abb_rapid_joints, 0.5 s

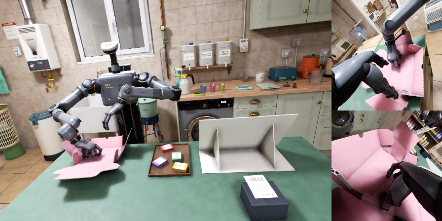R joints 42 53 -47 98 92 -62 -46, 556 -127 2, 1 0 -100, 9 100 1, 27, tips 17 16 107, 27 76 109, 6 44 75, -13 40 67. L joints 48 57 -44 131 64 -67 24, 495 23 175, 3 -6 -100, -60 80 -7, 85, tips 17 4 124, 28 -95 127, 6 -100 125, -17 -99 121. Torso joints 661. Base. Camera 1535 335 614, -94 1 -35, 5 99 -10
T_ROB_R: MoveAbsJ [41.8,53.1,-47.4,98.5,91.6,-62.3,-46.2], vmax, fine, tool0;
T_ROB_R: g_MoveTo 27.4;
T_ROB_R: Set_thumb [16.8,16.1,107.4];
T_ROB_R: Set_index [26.7,76.2,108.8];
T_ROB_R: Set_middle [5.6,43.7,74.9];
T_ROB_R: Set_ring [-13.1,40.1,66.8];
T_ROB_L: MoveAbsJ [48.1,56.7,-44.0,131.0,63.6,-66.8,24.2], vmax, fine, tool0;
T_ROB_L: g_MoveTo 85.2;
T_ROB_L: Set_thumb [16.9,4.3,124.1];
T_ROB_L: Set_index [27.9,-95.1,126.7];
T_ROB_L: Set_middle [5.6,-99.6,124.6];
T_ROB_L: Set_ring [-17.3,-98.8,120.6];
Set_torso [661.1];
Set_base [0.0,0.0,0.0];

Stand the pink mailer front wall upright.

T_ROB_R: MoveAbsJ [41.9,52.8,-48.0,98.0,91.0,-62.3,-46.2], vmax, fine, tool0;
T_ROB_R: g_MoveTo 29.4;
T_ROB_R: Set_thumb [16.7,16.8,107.5];
T_ROB_R: Set_index [26.7,79.1,111.7];
T_ROB_R: Set_middle [5.6,43.7,74.5];
T_ROB_R: Set_ring [-13.2,40.1,66.2];
T_ROB_L: MoveAbsJ [46.6,54.0,-48.6,136.6,48.3,-72.8,43.0], vmax, fine, tool0;
T_ROB_L: g_MoveTo 72.0;
T_ROB_L: Set_thumb [17.0,-4.3,123.4];
T_ROB_L: Set_index [28.2,-94.1,125.0];
T_ROB_L: Set_middle [5.6,-91.6,124.6];
T_ROB_L: Set_ring [-16.9,-90.4,120.5];
